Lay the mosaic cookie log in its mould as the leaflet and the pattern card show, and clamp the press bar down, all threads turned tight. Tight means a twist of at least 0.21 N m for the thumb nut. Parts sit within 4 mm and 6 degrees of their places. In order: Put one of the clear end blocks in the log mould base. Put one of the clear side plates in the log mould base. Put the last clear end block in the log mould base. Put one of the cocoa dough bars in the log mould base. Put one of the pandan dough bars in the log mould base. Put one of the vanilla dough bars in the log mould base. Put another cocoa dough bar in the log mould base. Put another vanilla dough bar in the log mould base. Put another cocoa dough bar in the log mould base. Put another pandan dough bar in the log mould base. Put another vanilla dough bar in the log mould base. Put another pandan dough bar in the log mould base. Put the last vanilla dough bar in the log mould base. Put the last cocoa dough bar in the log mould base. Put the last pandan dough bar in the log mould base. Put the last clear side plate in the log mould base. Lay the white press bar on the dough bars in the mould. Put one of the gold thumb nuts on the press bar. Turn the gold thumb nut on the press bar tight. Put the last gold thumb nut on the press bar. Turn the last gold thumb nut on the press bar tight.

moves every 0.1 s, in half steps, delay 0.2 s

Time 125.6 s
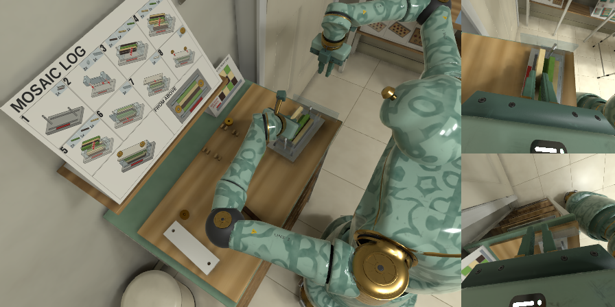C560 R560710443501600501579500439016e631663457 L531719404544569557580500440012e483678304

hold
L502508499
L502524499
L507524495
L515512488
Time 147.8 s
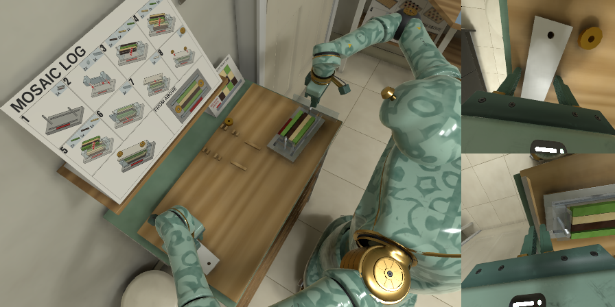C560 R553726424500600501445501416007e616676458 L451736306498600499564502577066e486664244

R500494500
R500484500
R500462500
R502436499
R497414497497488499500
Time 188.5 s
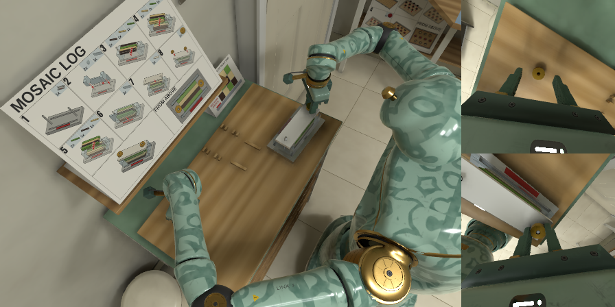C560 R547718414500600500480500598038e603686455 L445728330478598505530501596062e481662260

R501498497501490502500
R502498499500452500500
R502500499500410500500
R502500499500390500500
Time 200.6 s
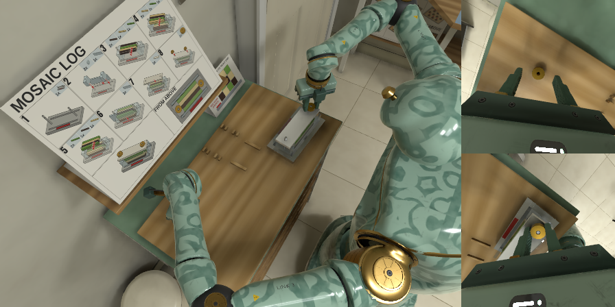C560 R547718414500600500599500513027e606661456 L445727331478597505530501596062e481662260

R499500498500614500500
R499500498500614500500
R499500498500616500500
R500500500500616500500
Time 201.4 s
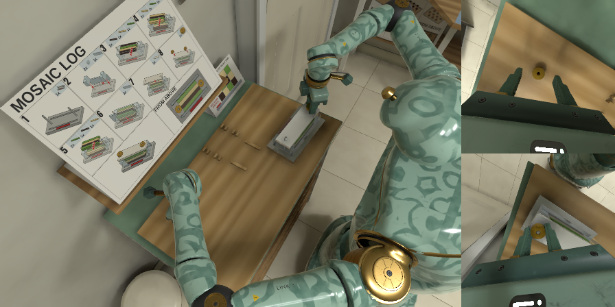C560 R547718414500600500490500400027e605668457 L445727330478597505530501596062e481662260

R498500501501614502500
R498500501501614502500
R498500501500614500500
R498500501500616500500
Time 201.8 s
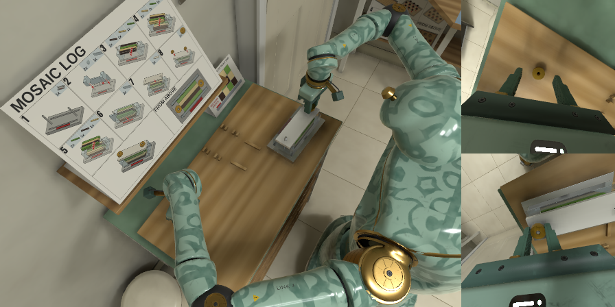C560 R547718414500600500419500441027e605673457 L445727330478598505530501596062e481662260

R499500503501616502500
R499500503501614502500
R499500503500614500500
R501500502500616500500
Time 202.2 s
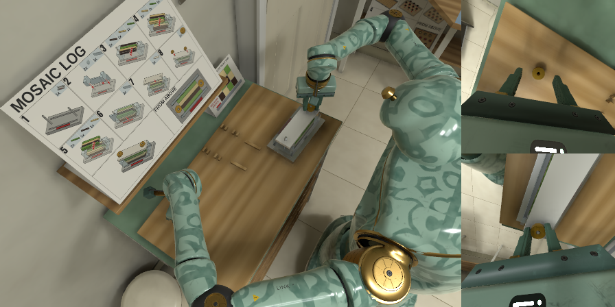C560 R547718414500600500402500522027e604678456 L444728330478598505530501596062e481662260

R501500502503616501500
R501500502502616499500
R501500502500590500500
R501500502501544502500
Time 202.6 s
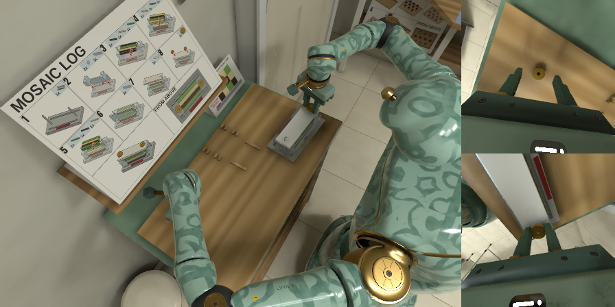C560 R547718414500600500443500582027e603682456 L444728330478598505530501596062e481662260

hold
hold
R501500502500500500512 L502498499500500500479
hold
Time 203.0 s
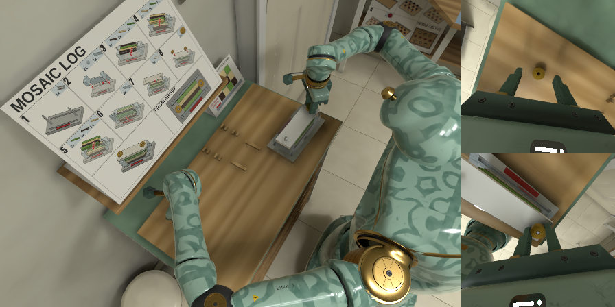C560 R547718414500600500480500598027e603685455 L444728331478598505530501596062e481662260

hold
hold
R501498497500490500500 L500500500500502500500
R502498499500452500500 L503506501502512499500
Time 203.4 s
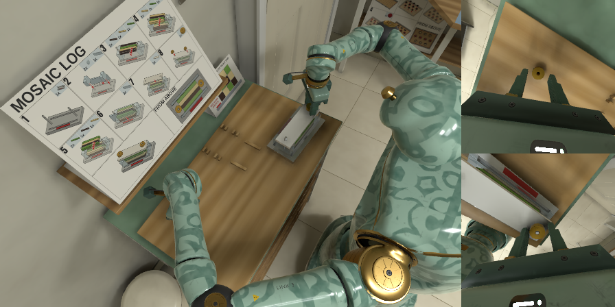C560 R547718414500600500480500598039e603685455 L445727331478598505530501595041e481662260

R500498500500410500500 L504512500501522497500
R502500499500390500500 L504514500501528497500
R502498499500386500500 L504514500499526498500
R502498499500386500500 L504520500500516500500
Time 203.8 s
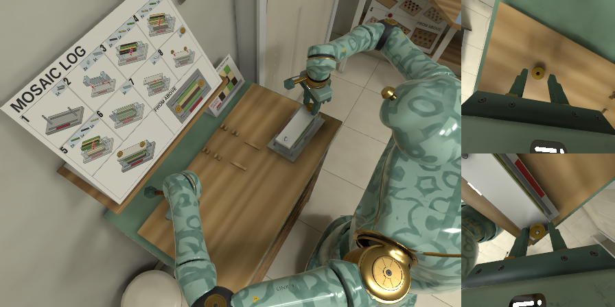C560 R547718414500600500449500586039e603682456 L445729331480598507537501593041e481663259

R499498498500386500500 L502526499
R499500498500386500500 L500524500
R500498500500386500500 L500518500
R503498501500386500500 L502508499
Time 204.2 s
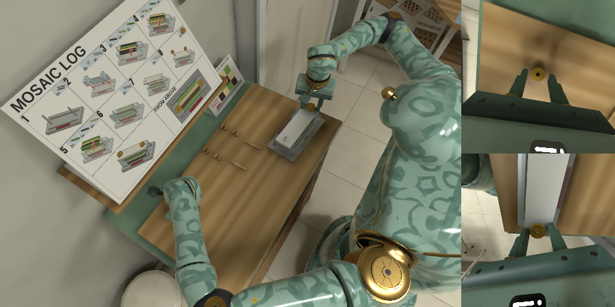C560 R547718414500600500402500519039e604677456 L445733331481598510549501587041e481665258

R502498499500386500500
R501498497500386500500
R500498500500386500500
R500500500500386500500
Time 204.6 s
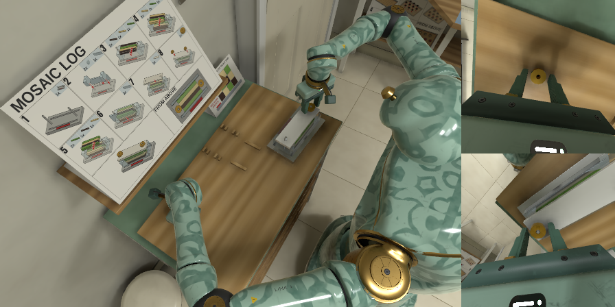C560 R547718414500600501421500439039e605672457 L445736331481598510549500587041e480666259

R502500499500384500500
R502498499500384500500
R502498499500386500500
R500498500500386500500
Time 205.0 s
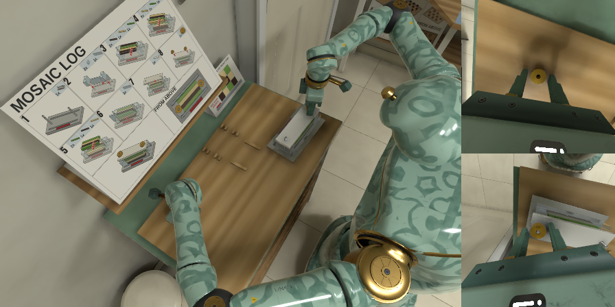C560 R547718414500600501493501400039e605667457 L445736331481598510549500587041e480666259

R500498500499386498500
R502500499499386498500
R501500497500386500500
R502498499500384500500
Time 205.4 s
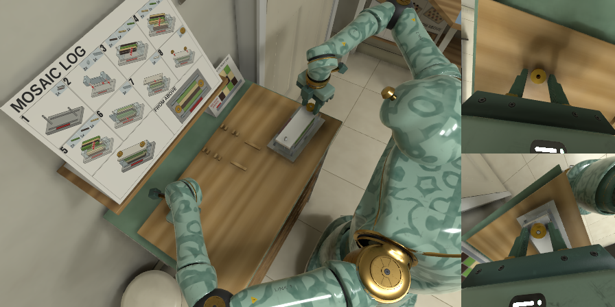C560 R547718414500600501570500429039e606664456 L445736331481598510549500587041e480666259

R500498500500386500500
R500498500500386500500
R502498499500386500500
R502498499500386500500
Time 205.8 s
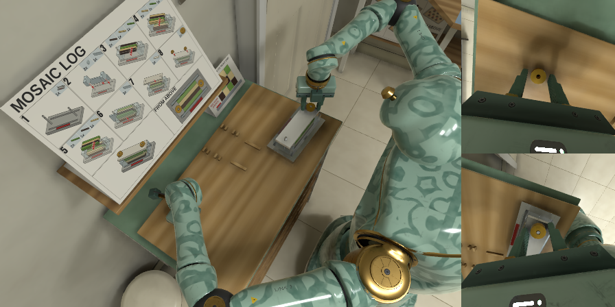C560 R547718414500600501600500505039e606660456 L445736331481598510549500587041e480666259

R502500499500392500500
R499500498500432500500
R500500500500474500500
R500498500
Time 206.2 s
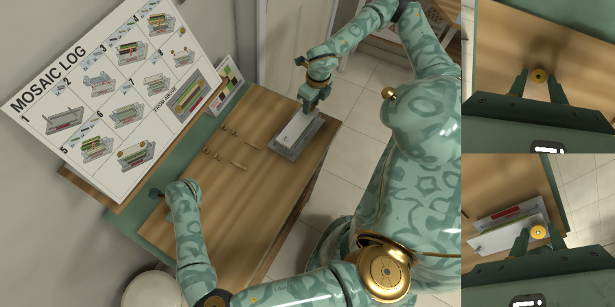C560 R547718414500600500564500577039e606657456 L445736331481598510549500587041e480666259

hold
R502498499500502500480
hold
hold
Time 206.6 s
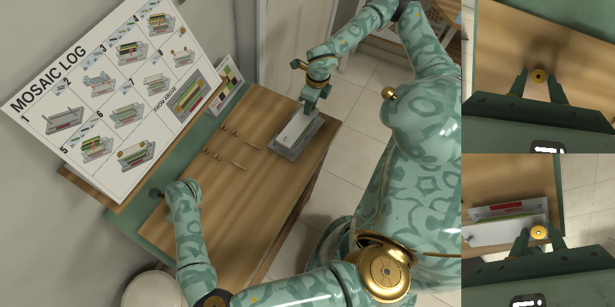C560 R547718414500600500555500584039e606657456 L445736331481598510549500587041e480666259

hold
R500498500500508500500
R500498500500548500500
R500500500500590500490
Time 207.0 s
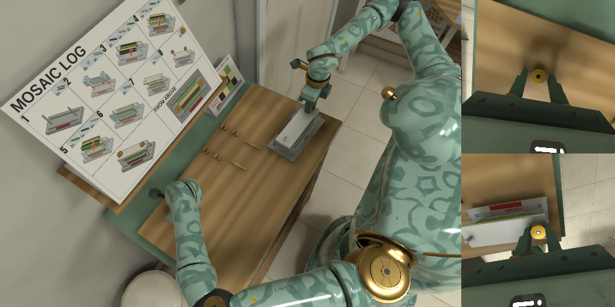C560 R547718414500600500555500584027e606657456 L445736331481598510549500587041e480666259

R500500500500612500500
R500500500500616500500
R499500498500618500500
R499500498500618500500
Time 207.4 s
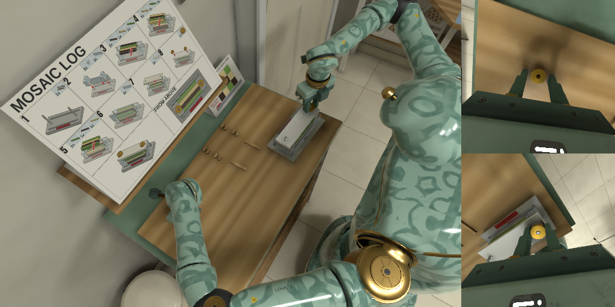C560 R547718414500600500595500533027e606660456 L445736331481598510549500587041e480666259

R499500498500616500500e499512503
R499500498500618500500
R499500498500616500500
R499500498500618500500
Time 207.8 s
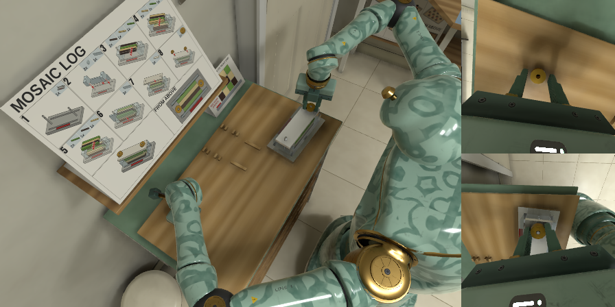C560 R547718414500600501591500459027e606663456 L445736331481598510549500587041e480666259

R500500500500618500500
R498500501500616500500
R498500501501616502500
R498500501501618502500
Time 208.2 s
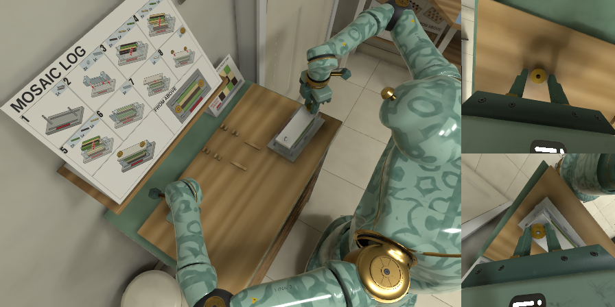C560 R547718414500600500528500404027e605666457 L445736331481598510549500587041e480666258

R498500501501618502500 L500500500
R498500501501618502500
R498500501501618502500
R498500501501618502500
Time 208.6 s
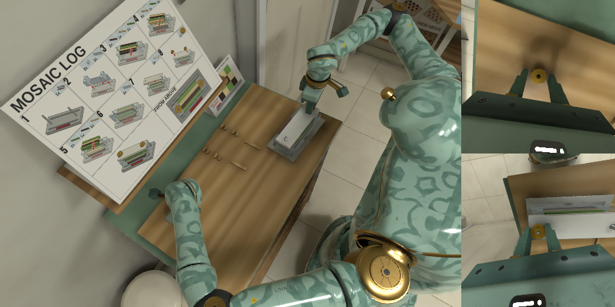C560 R547719414500600500445500416027e605671457 L445736331481598510549500587041e480666258

R500500500500620500500
R499500498500612500490
R499500498500572500500
hold
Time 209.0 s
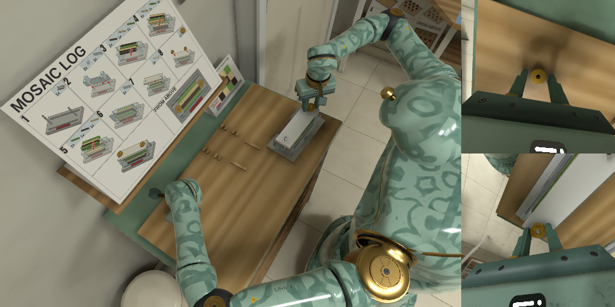C560 R547719414500600500401500486030e605676457 L445736331481598510549500587041e480666259

hold
hold
R500500500500502500490
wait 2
R500500500500534500500
R500500500500562500500
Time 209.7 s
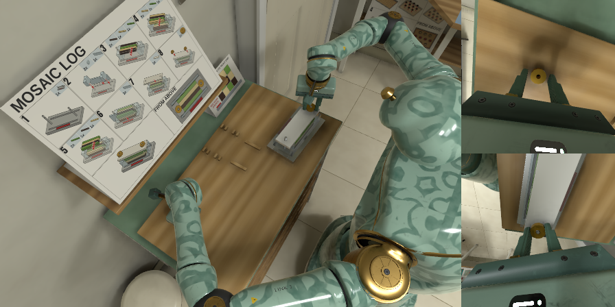C560 R547719414500600500402500518027e604678457 L445736331481598510549500587041e480666259

R499500498501550502490
hold
hold
hold
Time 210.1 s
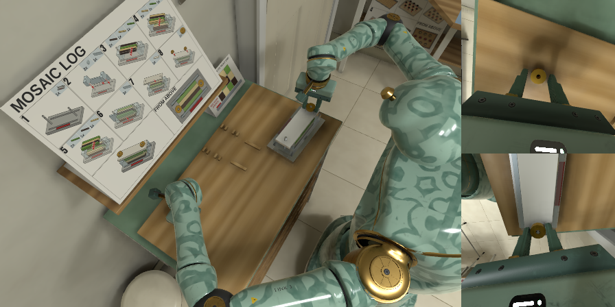C560 R547719414500600500410500544030e604679456 L445736331481598510549500587041e480666259

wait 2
R500500500500502500510 L500500500500500500479
R500500500500500500508
R500500500500500500500
hold
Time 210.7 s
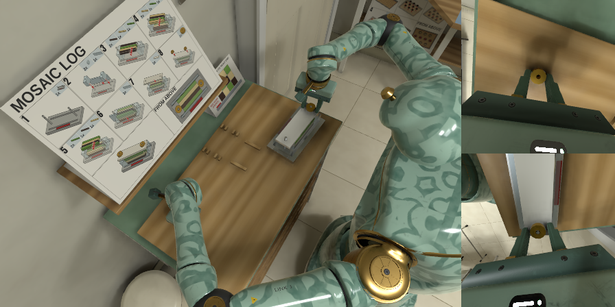C560 R547719414500600500411500546039e604679456 L445736331481598510549500587028e480666259

R500492500 L502492499
R502482499 L502482499
R503466501 L514470510500502500490
R503446508 L539462526500504500500e499474515
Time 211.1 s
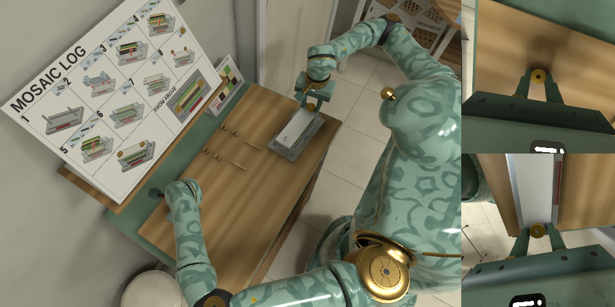C560 R547718414500600500411500546037e604679456 L445735331481598510549500587028e480666259

R510440528 L566460546500508500500
R521450558 L587462562500512500500
R526474571500498500500 L598466570499514498500
R524500564 L602466573499516498500
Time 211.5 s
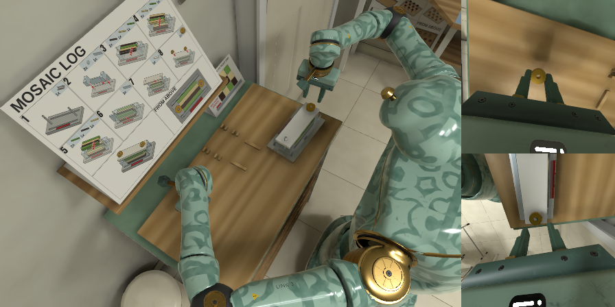C560 R548707418500600500411500546037e605673457 L455728338482598511552501585028e480661261

R516518543 L601466571499516498500
R508524521 L600466570499518498500
R502520506 L601466571502518499500
L601466571502518499500e510470579
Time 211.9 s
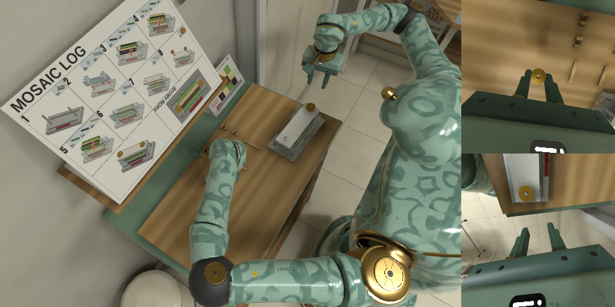C560 R552708430500600500411500545037e616671458 L477721353483598512562501579028e480657272

L601468571500518500500
L601470571500518500500
L599474572502516499500
L595478567502514499500
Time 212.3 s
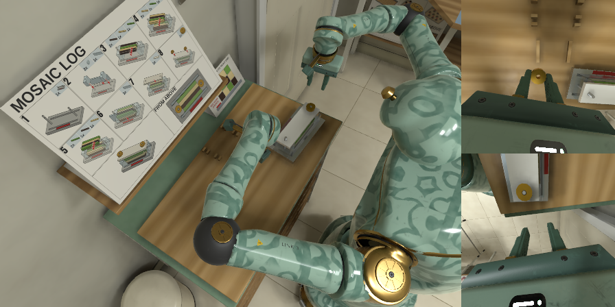C560 R552710430500600500411500545037e617673458 L499714368485598514572501570028e482651290

L586486560502512499500
L573496552502508499500
L552506538501506497500
L532516522
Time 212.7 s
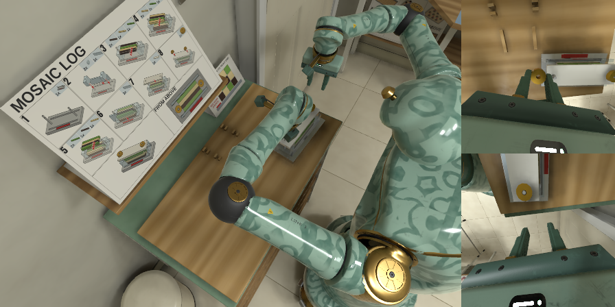C560 R552710430500600500411500545037e617673458 L518710381487598516578501562028e488648308

L517516511
hold
hold
hold
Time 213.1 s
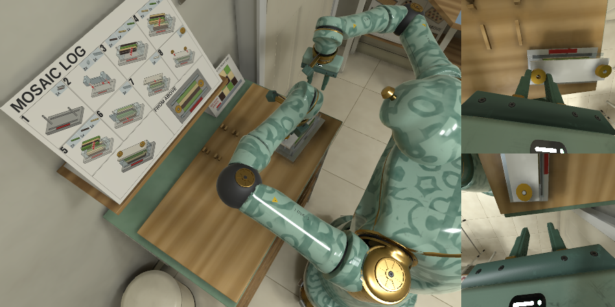C560 R552710430500600500411500545037e617673458 L525713386488598516579500561028e492650316

L501500497499498503500
L504500499499496503500
L504506499499496503500
L502512499
L501514497
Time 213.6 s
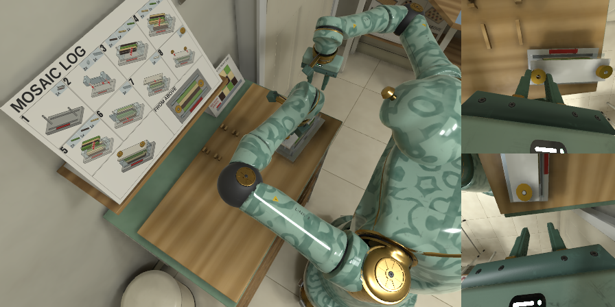C560 R552710430500600500411500545037e617673458 L525714386487598516578501562028e492650317

L501512497
L500508500
L500506500
hold
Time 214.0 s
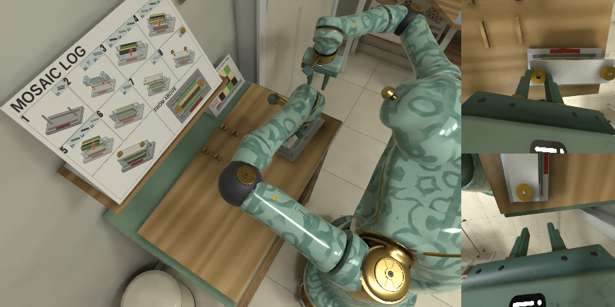C560 R552710430500600500411500545037e617673458 L525717386486598515578502563028e492651318

hold
L499500498500500500512
hold
hold
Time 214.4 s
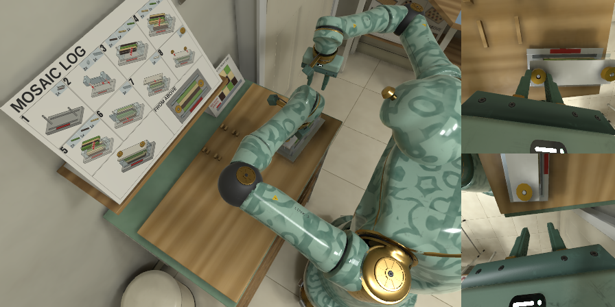C560 R552710430500600500411500545037e617673458 L525717386486598515578501563027e492652318

L502500499
hold
L502498499491500493500
L500496500484500485500
L500498500480500482500
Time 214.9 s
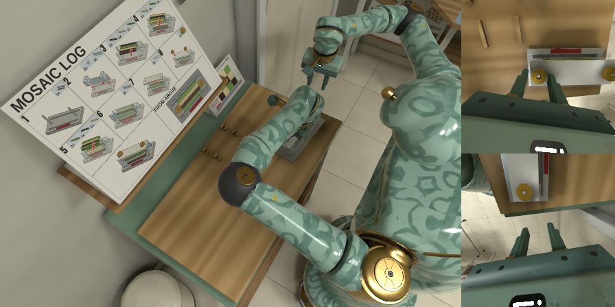C560 R552710430500600500411500545037e617673458 L525718386486598515578501563039e492652318

L500500500481492484500
L500500500488456490500
L500500500496418495500
L499498498500398500500
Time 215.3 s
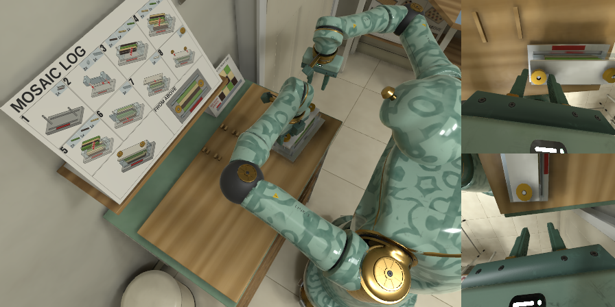C560 R552710430500600500411500545037e617673458 L525717386499600500574501567039e494654321

L499498498501394502500
L500500500501394502500
L502500499503392501500
L502500499501392502500
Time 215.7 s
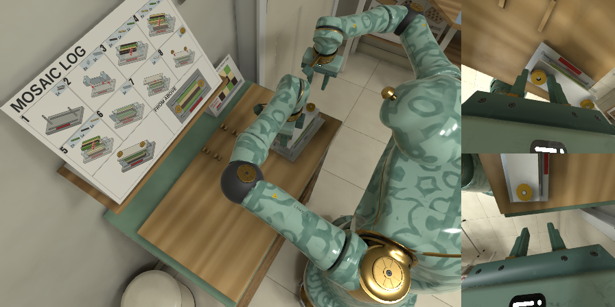C560 R552710430500600500411500545037e617673458 L525717386499600499519501598039e493656321

L502498499500402500500
L502498499500438500500
L499500498
L499500498500496500500
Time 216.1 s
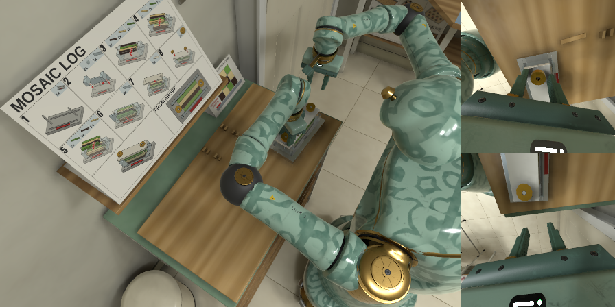C560 R552710430500600500411500545037e617673458 L525717386499600499446500584039e492659321

hold
L502498499
hold
hold
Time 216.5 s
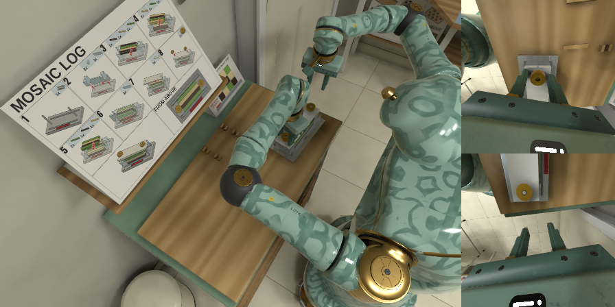C560 R552710430500600500411500545037e617673458 L525717386500600499437500577039e492660321

L502498499
hold
L502498499
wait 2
L503500501
L504500500
hold
L502500499
hold
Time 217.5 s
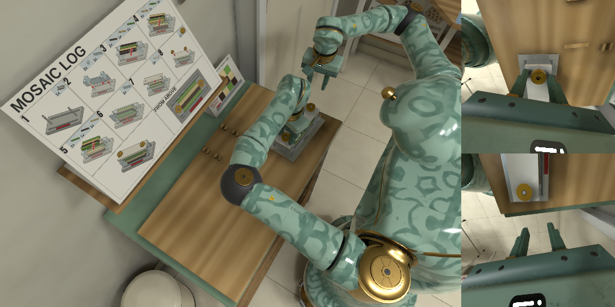C560 R552710430500600500411500545037e617673458 L525717386500600499437500578039e493660321

hold
L502498499501500502480
hold
hold
hold
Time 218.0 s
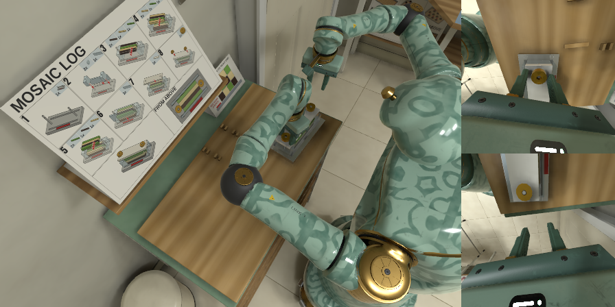C560 R552710430500600500411500545037e617673458 L525717386499600500437499578027e493660321

L501500497497508499500
L501500497497548499500
L501500497497590499490
L501500497497610499500
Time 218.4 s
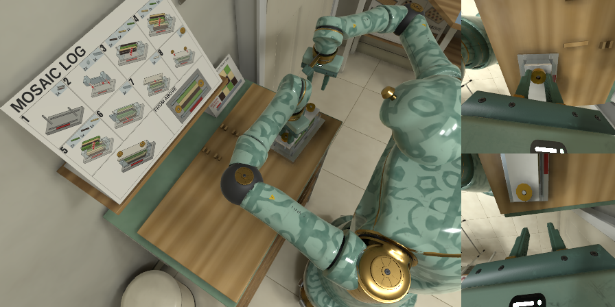C560 R552710430500600500411500545037e617673458 L525717386499600499442500581027e493660322

L502500499497614499500
L500500500497614499500
L500500500497614499500
L500500500497614499500
